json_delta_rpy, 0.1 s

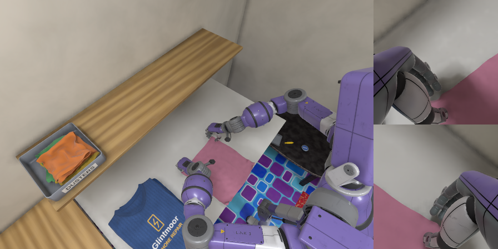R 562 -106 815, -3 4 -100, 99 10 -3, 29, tips 15 25 124, 21 69 125, 4 69 125, -13 69 121. L 550 136 815, -3 -3 -100, -100 8 2, 28, tips 15 -25 124, 21 -68 125, 4 -68 125, -12 -69 121. Base. Camera 304 435 1826, 36 -42 -83, -76 -65 0

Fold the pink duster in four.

{"right": {"position": {"x": 0.1, "y": -0.1, "z": -0.7}}, "left": {"position": {"x": 0.3, "y": -0.4, "z": -0.5}}}
